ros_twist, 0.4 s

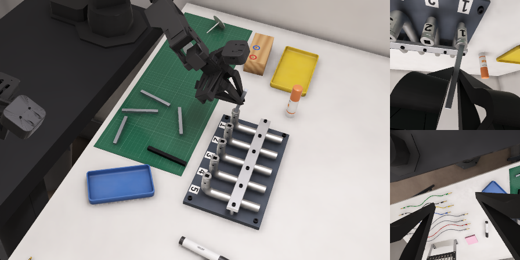R 258 -233 260, -3 -1 -100, 1 100 -1, 66. L 553 215 120, 71 15 -69, -5 99 16, 7. Camera 732 -597 899, -22 64 -74, 91 40 7

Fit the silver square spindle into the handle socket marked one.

right_twist: {linear: {x: 0.000, y: 0.000, z: 0.000}, angular: {x: 0.00, y: 0.00, z: 0.00}}
right_gripper: {position: 0.066}
left_twist: {linear: {x: -0.012, y: 0.017, z: -0.001}, angular: {x: -0.32, y: -0.22, z: 0.02}}
left_gripper: {position: 0.000}
